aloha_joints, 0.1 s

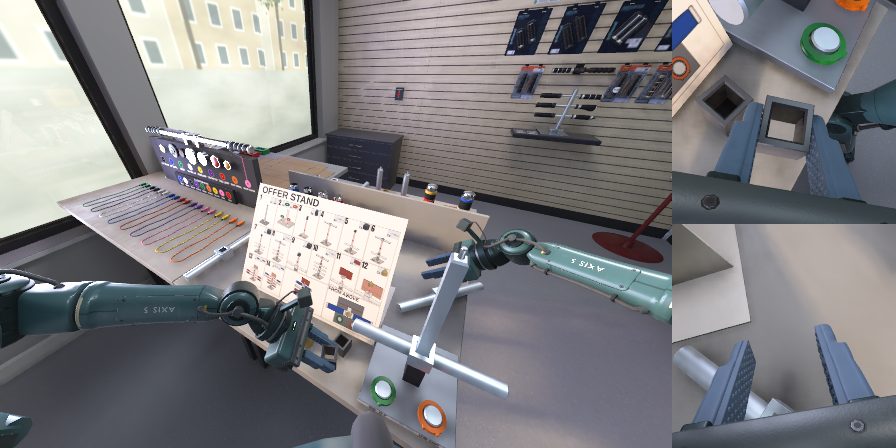R joints 77 48 -95 75 -51 43 -63, 589 -188 80, 29 68 -67, 92 -40 -1, 46. L joints 68 55 -97 121 -85 33 -40, 339 53 54, -2 -74 -67, -100 2 1, 32. Torso joints 359. Base. Head 7 34. Camera 117 11 526, 82 10 -56, 13 -99 0
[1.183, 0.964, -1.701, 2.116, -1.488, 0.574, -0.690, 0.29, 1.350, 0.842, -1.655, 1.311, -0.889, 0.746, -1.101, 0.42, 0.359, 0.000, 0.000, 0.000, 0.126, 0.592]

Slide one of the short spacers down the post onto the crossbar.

[1.292, 0.957, -1.663, 2.170, -1.418, 0.656, -0.634, 0.01, 1.352, 0.843, -1.656, 1.312, -0.889, 0.747, -1.099, 0.42, 0.358, 0.000, 0.000, 0.000, 0.125, 0.592]
